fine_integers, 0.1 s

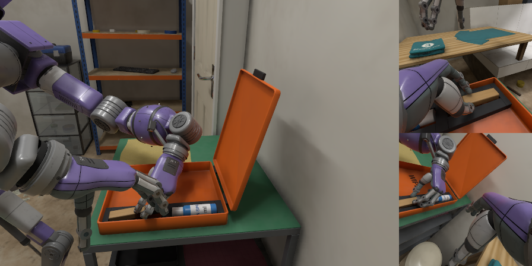R 570 -238 162, 17 4 -98, 69 71 15, 96, tips 15 -12 123, 21 106 124, 4 106 125, -13 107 122. L 533 -70 44, -47 -20 -86, -23 97 -10, 19, tips 15 -27 125, 23 -58 125, 6 -63 125, -10 -43 56. Base. Camera 725 -522 448, -12 91 -40, 99 14 2
56990,-23849,16213,11435,27726,1574,9600,1496,-1204,12306,2110,10566,12424,397,10634,12532,-1252,10671,12162,53283,-6987,4359,2670,-26136,2111,1920,1492,-2671,12458,2319,-5850,12488,591,-6331,12464,-994,-4274,5594,0,0,0

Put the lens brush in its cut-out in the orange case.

57027,-23864,16215,11436,27727,1576,9600,1492,-1200,12307,2112,10562,12425,393,10631,12533,-1256,10666,12164,53125,-6732,5560,2687,-26087,1966,2270,1443,-2529,12458,2319,-6202,12486,592,-6590,12468,-992,-4259,5609,2,-5,1
